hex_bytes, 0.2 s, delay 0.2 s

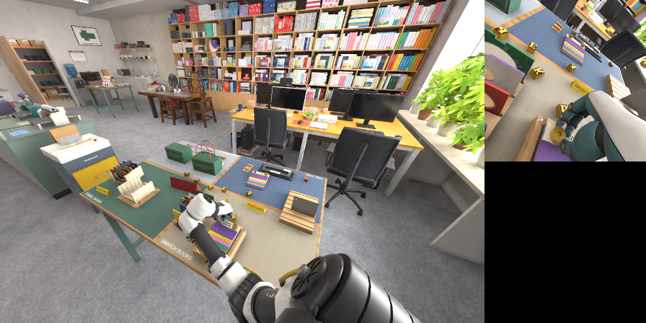R -97 635 493, 0 100 1, 58 0 82, 6, tips 6 36 123, 24 60 126, 6 54 123, -10 43 56, -22 42 51. Base. Head -46 32. Camera 712, 0 54 84, 100 0 0

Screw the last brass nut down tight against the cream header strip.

7FC8018098127F24B3DA07FE74282780A8A181680D89080E8017E484D8087E684E800800800800800
